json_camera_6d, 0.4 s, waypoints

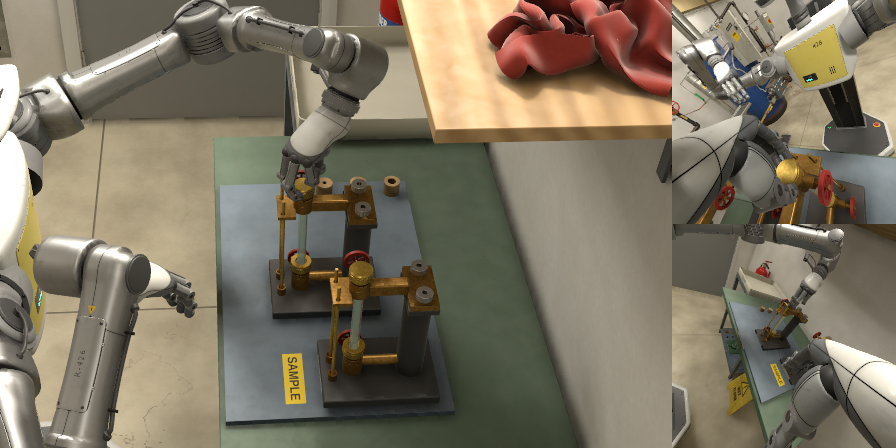R -280 144 1546, -5 73 68, 70 -46 55, 104, tips 9 -10 133, 25 112 135, 7 113 135, -11 113 131. L -54 -68 1814, -4 73 68, 67 -49 56, 31, tips 15 -27 134, 26 -74 136, 7 -73 135, -11 -47 60. Base. Camera 1472, 5 -73 -68
{"right": {"position": [-0.280, 0.144, 1.546], "rotation": [-0.713, -0.505, 0.485, 0.699, -0.462, 0.546], "gripper": 0.104, "thumb": [0.009, -0.010, 0.133], "index": [0.025, 0.112, 0.135], "middle": [0.007, 0.113, 0.135], "ring": [-0.011, 0.113, 0.131]}, "left": {"position": [-0.054, -0.068, 1.814], "rotation": [-0.745, -0.477, 0.467, 0.666, -0.488, 0.564], "gripper": 0.031, "thumb": [0.015, -0.027, 0.134], "index": [0.026, -0.074, 0.136], "middle": [0.007, -0.073, 0.135], "ring": [-0.011, -0.047, 0.060]}, "base": [0.000, 0.000, 0.000]}

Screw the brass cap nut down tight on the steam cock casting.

{"right": {"position": [-0.280, 0.143, 1.546], "rotation": [-0.714, -0.505, 0.486, 0.699, -0.462, 0.546], "gripper": 0.104, "thumb": [0.009, -0.010, 0.133], "index": [0.025, 0.112, 0.135], "middle": [0.007, 0.113, 0.135], "ring": [-0.011, 0.113, 0.131]}, "left": {"position": [-0.054, -0.069, 1.813], "rotation": [-0.741, -0.484, 0.465, 0.670, -0.487, 0.560], "gripper": 0.026, "thumb": [0.015, -0.028, 0.134], "index": [0.026, -0.073, 0.136], "middle": [0.007, -0.073, 0.135], "ring": [-0.011, -0.047, 0.060]}, "base": [0.000, 0.000, 0.000]}
